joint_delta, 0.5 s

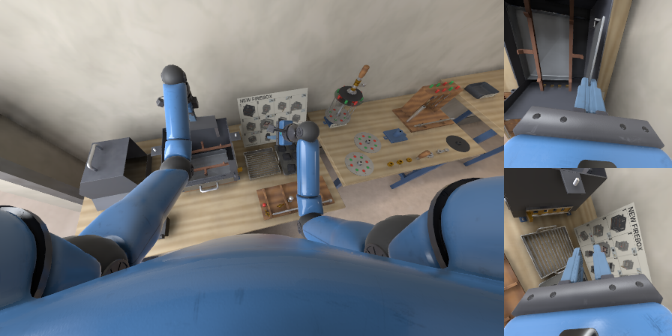R joints 0 10 115 25 -85 89, 593 -121 308, 59 42 -69, 77 -2 64, 23. L joints 1 44 76 -2 -110 -86, 690 236 328, 16 4 -99, 98 10 16, 3. Torso joints 718. Base. Camera 98 -3 905, 47 -3 -88, -6 -100 0

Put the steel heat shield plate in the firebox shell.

R501498503501499500500 L517607289523516528497 B500500500
